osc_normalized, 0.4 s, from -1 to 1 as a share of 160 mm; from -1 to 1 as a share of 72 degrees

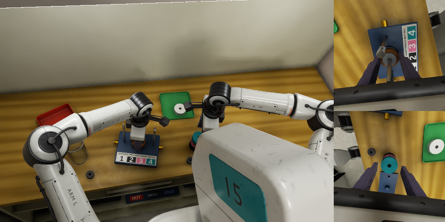R 445 -122 109, 0 0 -100, 96 -27 0, 65. L 478 107 48, 0 0 -100, -96 27 0, 51. Camera 43 187 990, 50 -19 -85, -19 -98 11

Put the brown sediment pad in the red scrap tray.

[0.000, 0.000, 0.000, 0.000, 0.000, 0.000, -0.02, -0.001, 0.001, 0.375, 0.000, 0.000, 0.000, 0.24]
